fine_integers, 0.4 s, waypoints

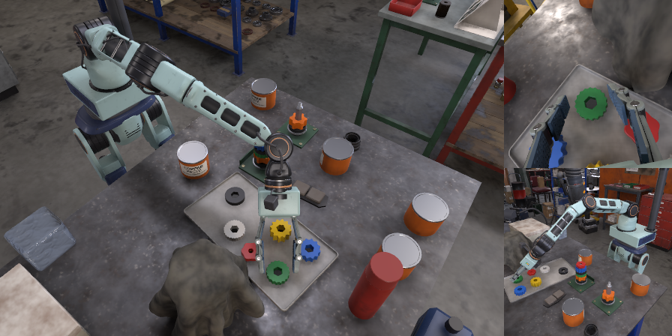R 835 -69 50, 48 -48 -74, -71 -70 0, 68. Base. Camera 1063 -385 851, -46 46 -76, 71 70 -1
83518,-6929,4967,24861,-10362,9733,6758,0,0,0

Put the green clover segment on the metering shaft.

83518,-6929,2967,24857,-10343,9805,6758,-18,-8,0
